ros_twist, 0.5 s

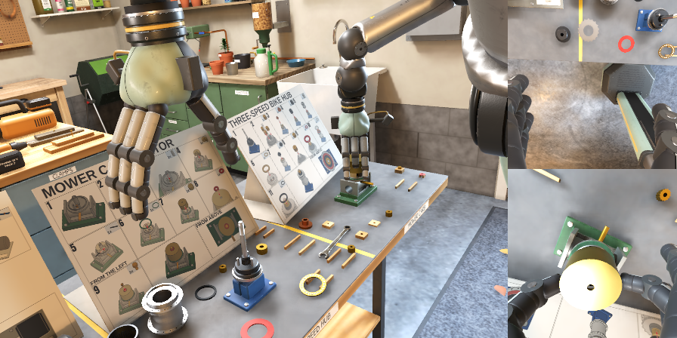R 545 -257 101, -2 -3 -100, -51 86 -2, 52, tips 0 -37 136, 23 78 145, 0 33 133, -23 78 145. L 386 398 360, -1 0 -100, 0 -100 0, 126, tips 0 76 145, 23 -74 147, 0 -74 147, -23 -74 147. Base. Camera 23 641 535, 66 -65 -39, -73 -68 -11

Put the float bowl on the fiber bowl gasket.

right_twist: {linear: {x: 0.000, y: -0.001, z: -0.023}, angular: {x: 0.00, y: 0.00, z: 0.00}}
right_gripper: {position: 0.038}
right_thumb: {thumb_x: 0.000, thumb_y: 0.000, thumb_z: 0.000}
right_index: {index_x: 0.000, index_y: 0.000, index_z: 0.000}
right_middle: {middle_x: 0.000, middle_y: 0.000, middle_z: 0.000}
right_ring: {ring_x: 0.000, ring_y: 0.000, ring_z: 0.000}
left_twist: {linear: {x: 0.000, y: 0.000, z: 0.000}, angular: {x: 0.00, y: 0.00, z: 0.00}}
left_gripper: {position: 0.126}
left_thumb: {thumb_x: 0.000, thumb_y: 0.000, thumb_z: 0.000}
left_index: {index_x: 0.000, index_y: 0.000, index_z: 0.000}
left_middle: {middle_x: 0.000, middle_y: 0.000, middle_z: 0.000}
left_ring: {ring_x: 0.000, ring_y: 0.000, ring_z: 0.000}
cmd_vel: {linear: {x: 0.000, y: 0.000}, angular: {z: 0.000}}
